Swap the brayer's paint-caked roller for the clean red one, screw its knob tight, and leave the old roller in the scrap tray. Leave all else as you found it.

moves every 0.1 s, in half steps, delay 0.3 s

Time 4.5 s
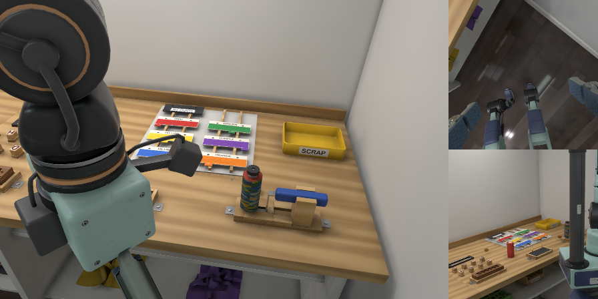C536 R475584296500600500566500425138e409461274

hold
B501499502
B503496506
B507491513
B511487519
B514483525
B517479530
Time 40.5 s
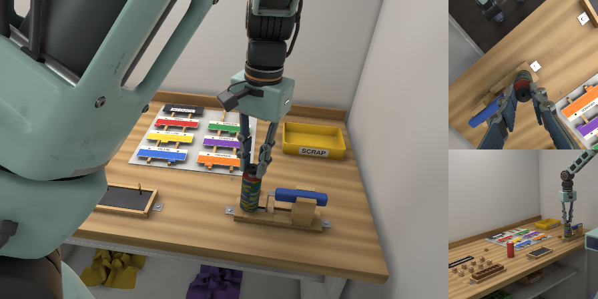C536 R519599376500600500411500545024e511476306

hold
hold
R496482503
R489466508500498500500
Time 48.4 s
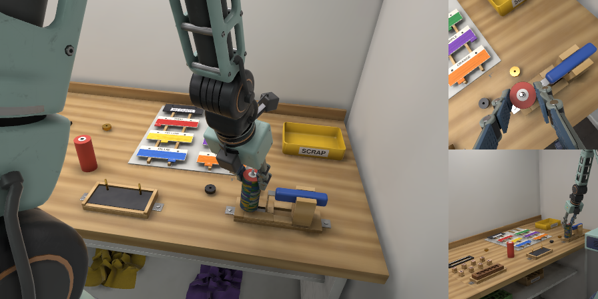C536 R519607376525588541586500449039e482466314

R500424500
R500424500
R503420504
R508420513
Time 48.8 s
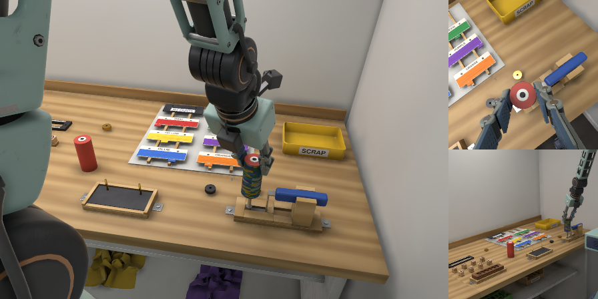C536 R519593376525588541586500449039e474460301

R530450540
R553482573
R561506586500502500500
R563508588
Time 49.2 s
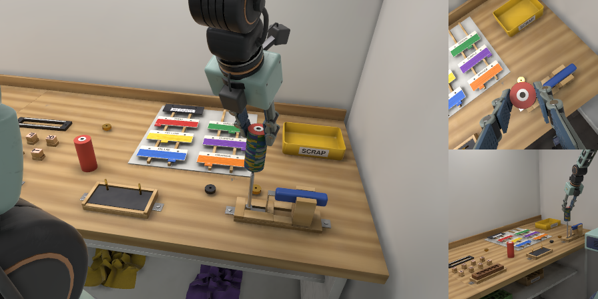C536 R520576378525588541586500449039e470458294

R563508586e552534569
R563510588e552538567
R561510586504502499500e548542566
R561508588e543548565
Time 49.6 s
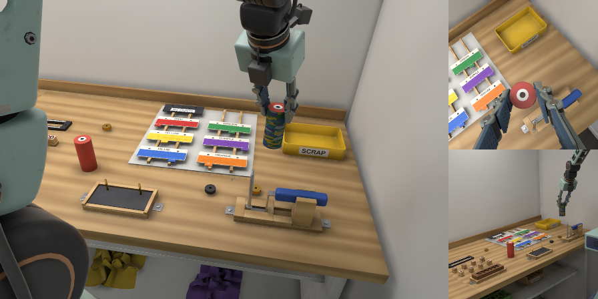C536 R534577396525588540586500448039e481464310

R563508588502502498500e543554565
R561510586e541558563
R561508586e541564563
R563510586502502500500
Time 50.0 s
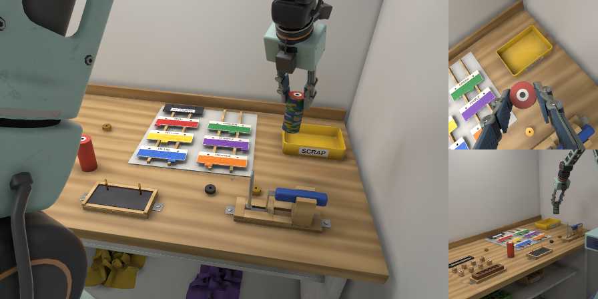C536 R546579413525588540585500447039e488472321

R560520584
R555534577
R540556555
R523574533504502497500
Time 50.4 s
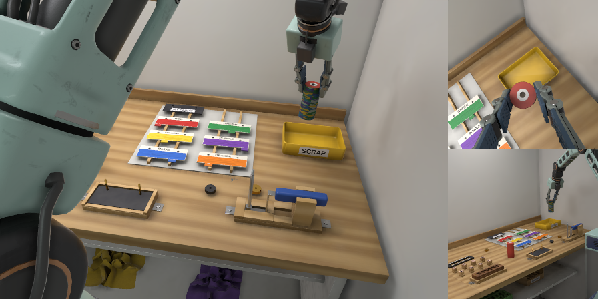C536 R560581432525589539584500446039e498487336

R510566517
R503542506
R500520498
hold
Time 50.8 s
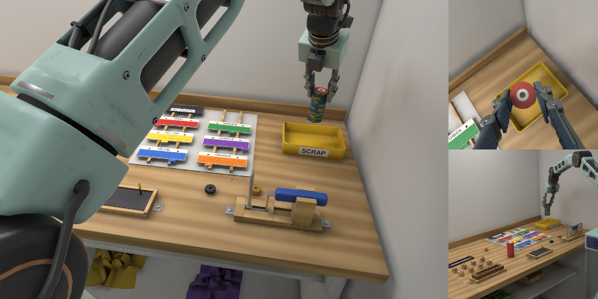C536 R569595445526588540584500446039e505507347

hold
hold
R498516500
R498534500
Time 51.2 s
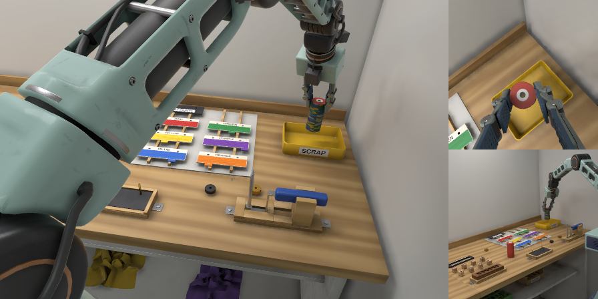C536 R569599445526588540584500446039e505508348

R500546500
R500546500
R500536500
R500526500
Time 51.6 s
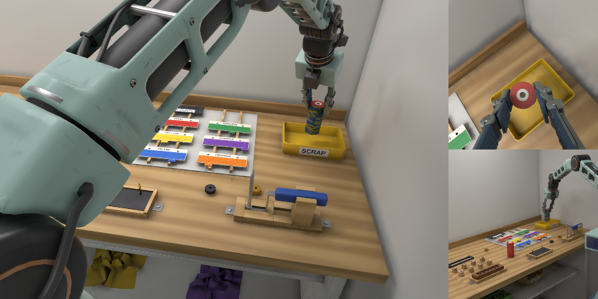C536 R569604445526588540584500446039e506511349

R500518498
R500516498
R500510500
hold
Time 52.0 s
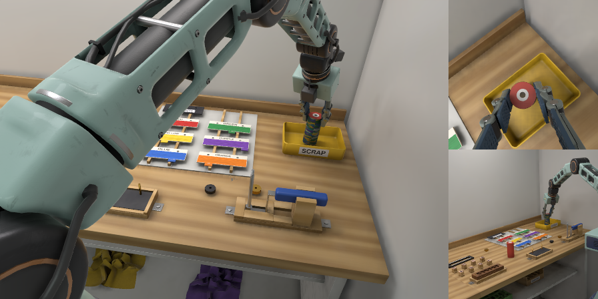C536 R569611445526588540584500446039e507514350

hold
R500504500500500500523
hold
hold
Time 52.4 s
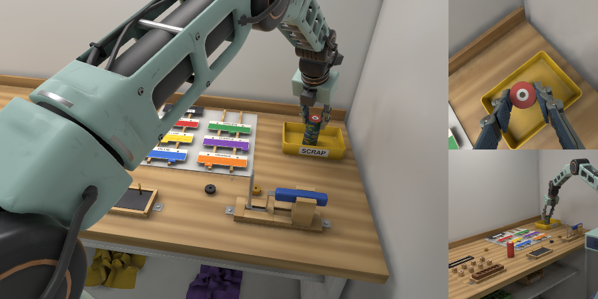C536 R569612445527588540584500446039e507515350

hold
hold
hold
hold
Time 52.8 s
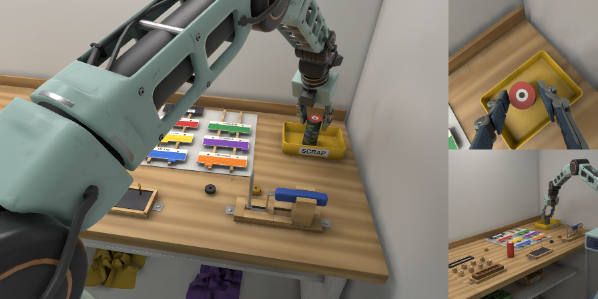C536 R569613445527588540584500446062e507515350

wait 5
R498480500
R498456500
R498424500
R490408497498498500513
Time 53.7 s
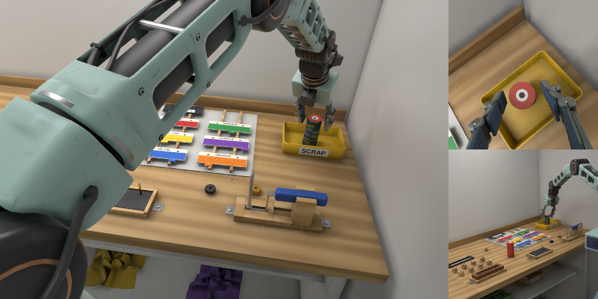C536 R569611445527588540584500446062e506514350

R452422491496492501500
R410452480496484501500
R383476476494480501500
R375494473494480501500
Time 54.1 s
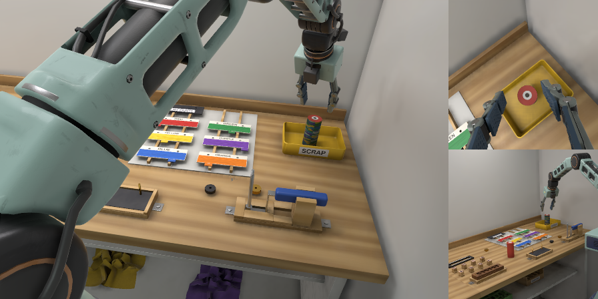C536 R564594444525588540585499448073e503503346

R373502474494480503500
R371502472494478503500
R377500473494478501500
R373502474494478503500
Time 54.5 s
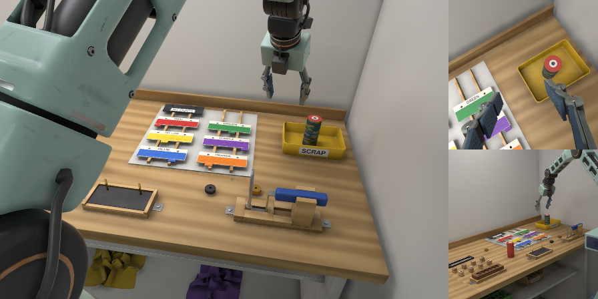C536 R537591439519589541592498461075e492487340

R373500474496478503500
R375500471496478503500
R375500471496480503500
R375502473496480501500
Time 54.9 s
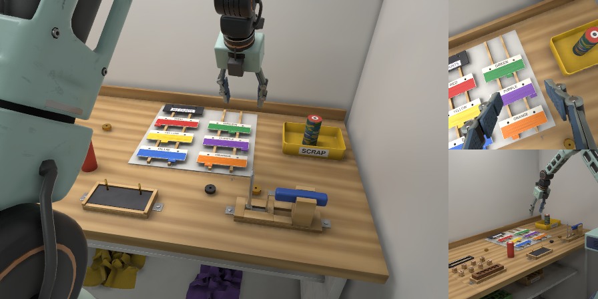C536 R510591433511591541597498478075e482478334

R373502472496478501500
R377502473496478503500
R377502473498478502500
R375506473498478502500
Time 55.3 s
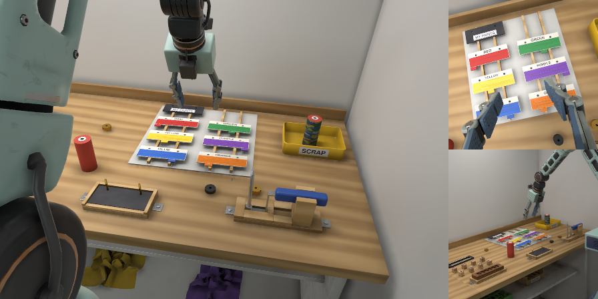C536 R482592426505592540600498494075e472473330

R377510473498480502500
R375514471500478502500
R377518473500478502500
R381522474500480502500
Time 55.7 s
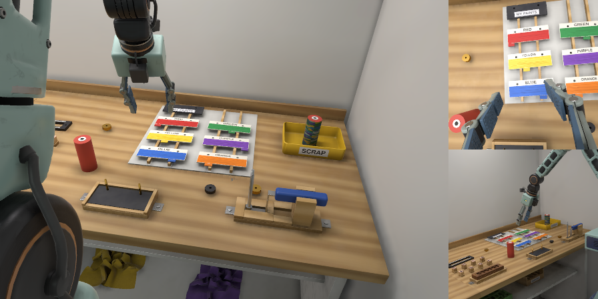C536 R454593420497592539600499510075e463470327

R389524475500482502500
R402522478500482502500
R429514484500486502500
R456508490500492502500
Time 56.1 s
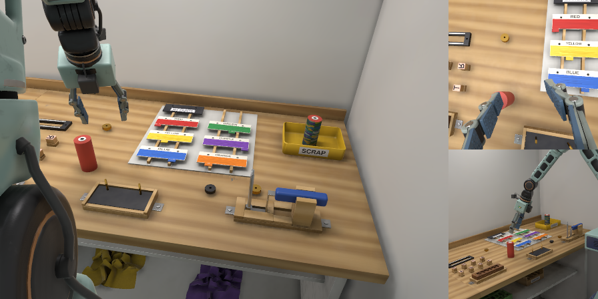C536 R431597415491592539597499523075e455471328

R479504495
R494502499
hold
hold
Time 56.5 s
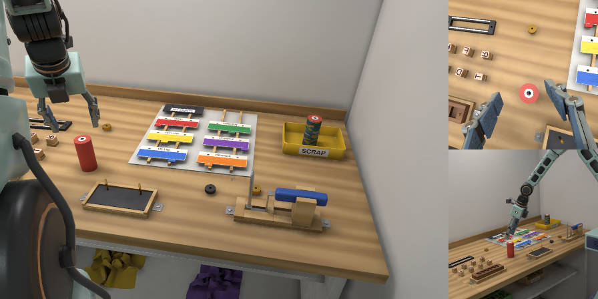C536 R417600412487591538595500532075e448472329

R507516505
R514532510500500500487
R514546510
R507552505
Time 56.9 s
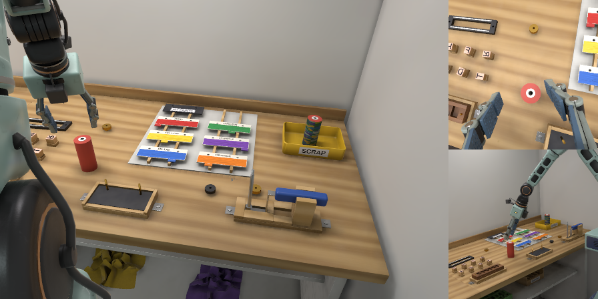C536 R417601412487591538595500532075e448473330

R502548502
R500536500
R500518500
hold
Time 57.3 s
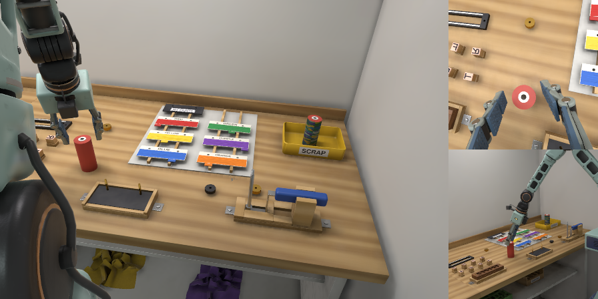C536 R419612414487592538595500532062e447478336

hold
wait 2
R500500498500500500466
hold
R500500500
